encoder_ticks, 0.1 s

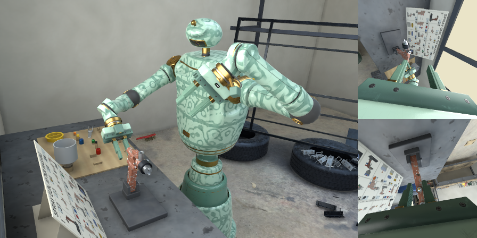R joints 67 3 -59 68 103 -73 160, 535 143 169, 1 77 -63, -100 2 1, 24. L joints 2 90 42 112 -100 94 -110, 439 402 434, 62 -35 -70, 70 -18 70, 52. Torso joints 338. Base. Camera 887 1038 708, -51 -77 -37, -84 54 4
2816,2078,1377,2823,3219,1216,3864,24,2069,3073,2522,3318,905,3117,795,52,338,0,0,2048

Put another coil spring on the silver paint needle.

2806,2116,1389,2851,3247,1199,3853,50,2068,3076,2522,3319,907,3115,798,52,338,0,0,2048
